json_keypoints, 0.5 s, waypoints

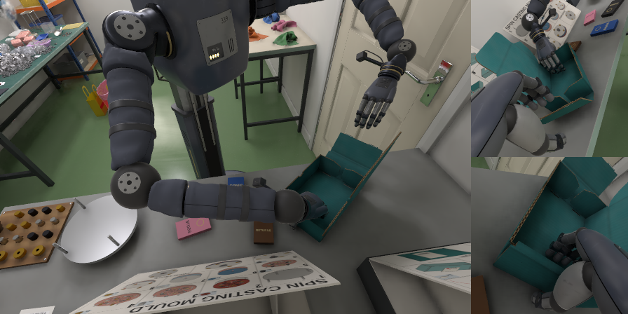R 505 -96 17, 1 0 -100, 6 100 1, 57, tips 15 11 125, 21 83 125, 4 83 125, -12 84 122, -27 85 109. L 482 247 158, 4 -26 -97, -9 96 -26, 51, tips 14 -14 125, 21 -80 126, 4 -80 125, -13 -80 122, -28 -82 109. Base. Camera 643 -435 634, -54 45 -71, 70 71 -9
{"right": {"points": [503.7, -96.4, 137.0, 502.8, -134.2, 16.8, 507.1, -57.3, 17.2], "thumb": [14.6, 10.8, 124.7], "index": [21.2, 83.2, 125.2], "middle": [3.7, 82.5, 125.1], "ring": [-12.3, 83.5, 121.7], "little": [-27.1, 85.4, 109.4]}, "left": {"points": [477.7, 278.4, 274.1, 479.2, 281.5, 149.0, 485.5, 213.2, 167.6], "thumb": [14.5, -13.8, 124.6], "index": [20.7, -80.1, 125.8], "middle": [4.0, -79.7, 125.4], "ring": [-12.7, -80.3, 121.6], "little": [-27.7, -82.3, 109.4]}, "base": [0.0, 0.0, 0.000]}

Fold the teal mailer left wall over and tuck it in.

{"right": {"points": [504.0, -95.2, 121.8, 501.4, -139.3, 3.2, 505.8, -58.8, 0.6], "thumb": [14.7, 10.7, 124.7], "index": [20.2, 83.0, 126.2], "middle": [3.6, 89.4, 127.1], "ring": [-12.3, 83.5, 122.0], "little": [-27.2, 84.9, 109.6]}, "left": {"points": [481.4, 292.9, 223.4, 482.5, 291.0, 98.2, 487.0, 223.4, 119.5], "thumb": [14.6, -13.8, 124.6], "index": [20.6, -80.2, 125.8], "ring": [-12.9, -80.3, 121.7], "little": [-27.6, -81.8, 109.3]}}
